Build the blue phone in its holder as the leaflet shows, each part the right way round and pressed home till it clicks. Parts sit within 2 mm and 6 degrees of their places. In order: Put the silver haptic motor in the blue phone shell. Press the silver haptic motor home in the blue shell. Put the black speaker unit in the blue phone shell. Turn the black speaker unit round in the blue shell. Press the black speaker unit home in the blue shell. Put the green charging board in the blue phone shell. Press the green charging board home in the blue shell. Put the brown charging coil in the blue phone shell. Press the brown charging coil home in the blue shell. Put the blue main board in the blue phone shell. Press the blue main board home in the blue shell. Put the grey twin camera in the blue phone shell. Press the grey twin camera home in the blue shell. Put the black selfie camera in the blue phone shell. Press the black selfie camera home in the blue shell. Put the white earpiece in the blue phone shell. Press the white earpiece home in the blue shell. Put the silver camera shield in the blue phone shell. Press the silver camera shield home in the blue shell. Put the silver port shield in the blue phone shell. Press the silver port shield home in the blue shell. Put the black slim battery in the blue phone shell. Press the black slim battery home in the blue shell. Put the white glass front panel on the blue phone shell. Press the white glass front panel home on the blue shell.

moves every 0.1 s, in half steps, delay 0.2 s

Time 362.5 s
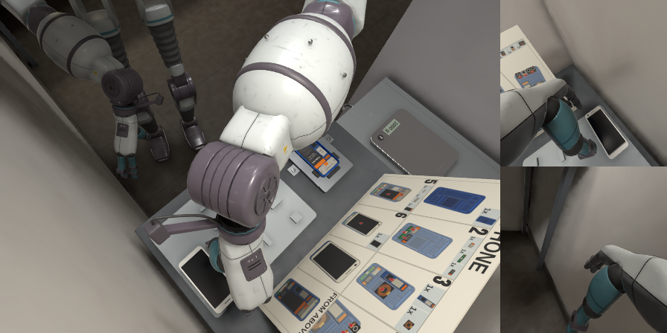C568 R419729350501600500478500402119t521486652i530630654m506630654e334643442 L500635256476597506446482582053t521492653i521391655m509446593e549579382

L519464530
L510484515
hold
hold
hold
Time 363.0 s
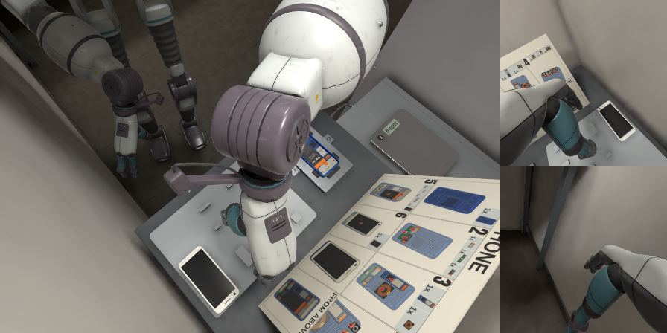C568 R419729350501600500478500402119t521486652i530630654m506630655e334643442 L506626264475597506447481582053t521492653i521391655m509446593e556576388

hold
hold
hold
L497504498501512498500t500504500i500497500
L491510495500524496500t500508500i500493500
L487518490499538495500t500511500i500490500
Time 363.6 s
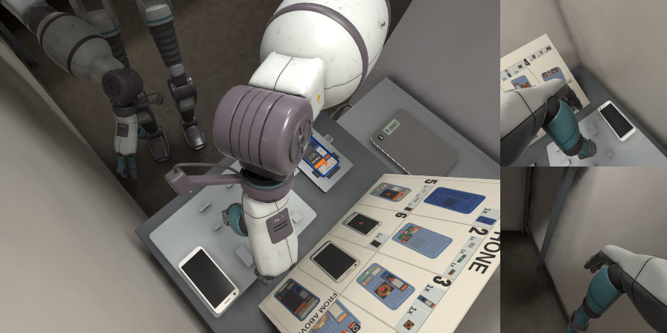C568 R419729350501600500478500402119t521486652i530630654m506630654e334643442 L506626264476597507449481584054t521493653i521391655m509446593e556575387

L484522488499548495500t500511500i500489500
L482526487500556493500t500509500i500492500
L479528488498562492500e492494486
L478530487497564493500e490496485
L478530487494564494500e488500486
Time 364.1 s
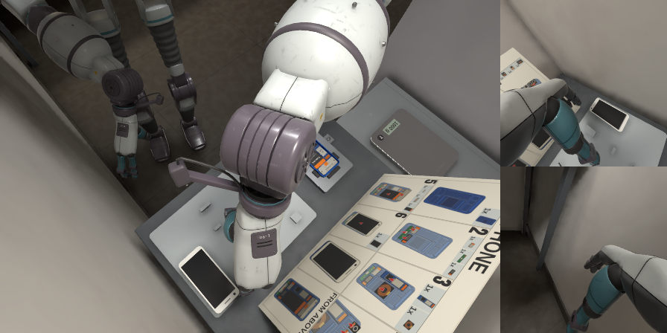C568 R419729350500600500478500402119t521486652i530630654m506630655e334643442 L502632262487598515487483598076t521508653i521377655m509446593e554575384

L479532488493562496500e484506484
L481530489493562496500
L478530489493562496500
L478530489493562496500
L483526490493558496500
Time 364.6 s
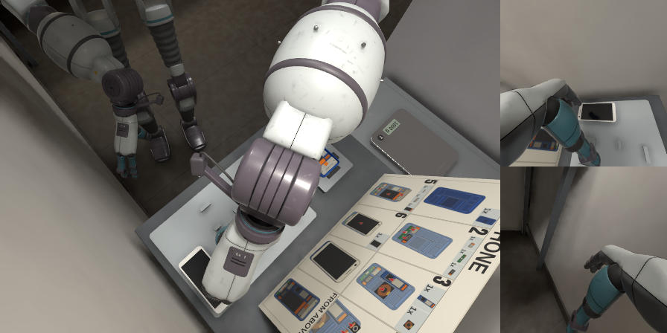C568 R419729350500600500478500402119t521486652i530630654m506630654e334643442 L497639259501599513539487591076t521509653i521378655m509446593e549576380

L485522491494550499500
L490516494496538500500
L490512497497526501500
L497506498498514499500
hold
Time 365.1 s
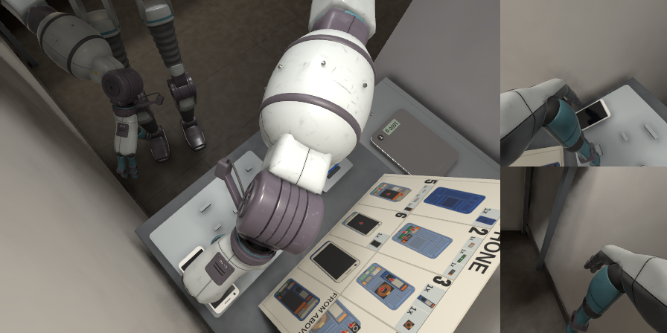C568 R419729350500600500478500402119t521486652i530630654m506630654e334643442 L494645256507600507571490570076t521509653i521378655m509446593e543579376

hold
hold
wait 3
L497514498
L493528496
L493536496e489510496
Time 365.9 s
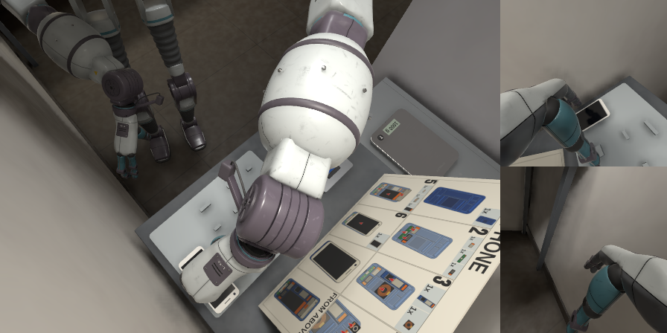C568 R419729350501600500478500402119t521486652i530630654m506630654e334643442 L494645256507600506573490568076t521509653i521378655m509446593e543579375

L496530495
L499520497
L500516500
L502508504
L506504506
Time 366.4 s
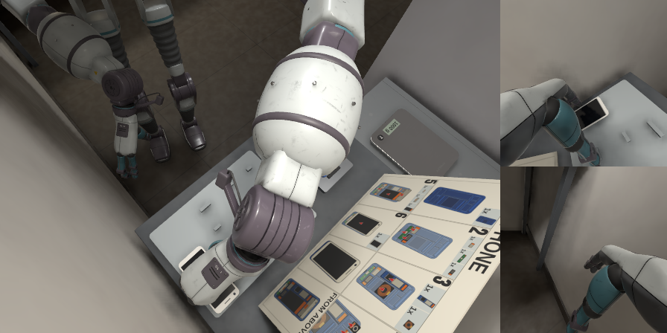C568 R419729350500600500478500402119t521486652i530630654m506630654e334643442 L492652255507600507573490568076t521509653i521378655m509446593e540581374

L509500508
L511500509
L510500511
L508500510
L506500506
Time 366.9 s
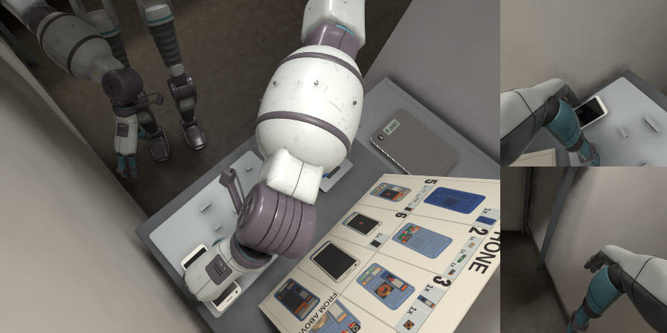C568 R419729350501600500478500402119t521486652i530630654m506630654e334643442 L494653257507600506573490568076t521509653i521378655m509446593e542582376

L503498502
L500496500
L498488499
L498478499
L502468501
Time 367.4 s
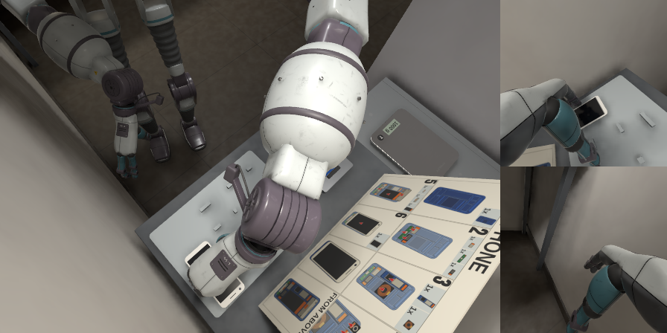C568 R419729350501600500478500402119t521486652i530630654m506630654e334643442 L495652258507600506573490568076t521509653i521378655m509446593e543581377

L502466501
L502472501
L500484500
hold
hold
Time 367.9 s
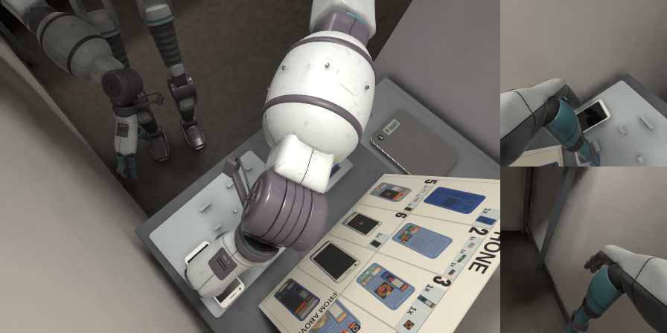C568 R419729350501600500478500402119t521486652i530630654m506630654e334643442 L495645258507600506573490568076t521509653i521378655m509446593e545579377

hold
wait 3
L493506496499496509500t500497500i500501500
L487512490500492516500t500493500i500505500
L484518488499490521500t500491500i500507499
L484516488499490518500t500490500i500504498e492518505
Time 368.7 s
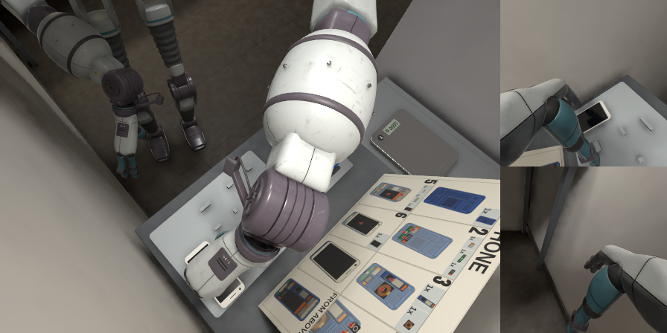C568 R419729350501600500478500402119t521486652i530630654m506630654e334643442 L494645258504600506572493569072t521506653i521381656m509446593e544581377

L491512492498494511500t500490500i500502498
Lt500490500i500504499
Lt500491497i500507500
Lt501490490i500510495
Lt502490486i501510490
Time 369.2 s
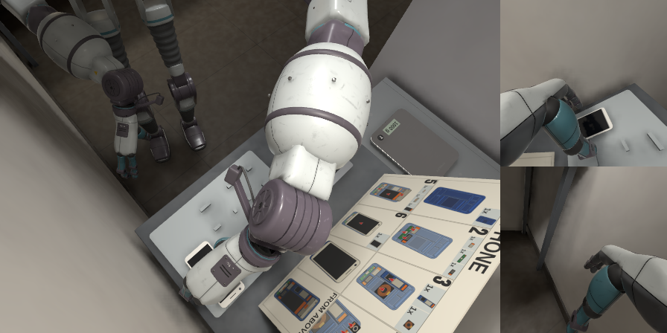C568 R419729350501600500478500402119t521486652i530630654m506630654e334643442 L491648256493600506568500573052t521491653i521390655m509446593e543583377

Lt500498495
Lt500500497i501504492
Lt501498496i500500499
Lt500497496i501502496
L500504500t500499497
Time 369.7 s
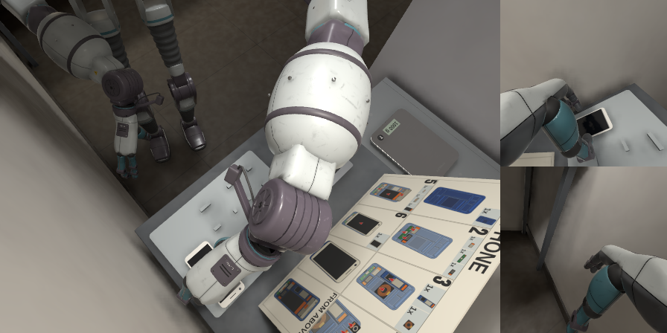C568 R419729350501600500478500402119t521486652i530630654m506630654e334643442 L491648256493600506568500573036t523481643i523404643m509446593e543583378

L497516498
L495528497
L495534497
L497530498
L498522499
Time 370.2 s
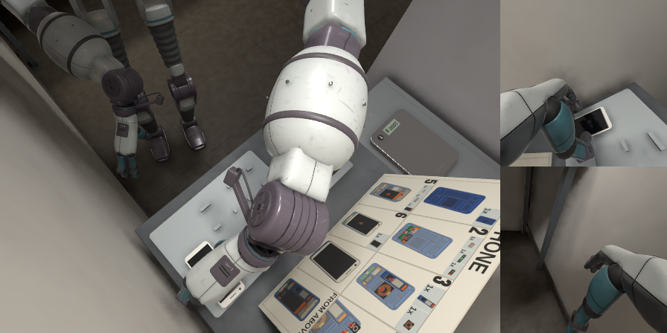C568 R419729350500600500478500402119t521486652i530630654m506630655e334643442 L491652255493600506568500573033t523479638i524405640m509446593e541585377

L500516500
L500510500
L500506500
hold
hold
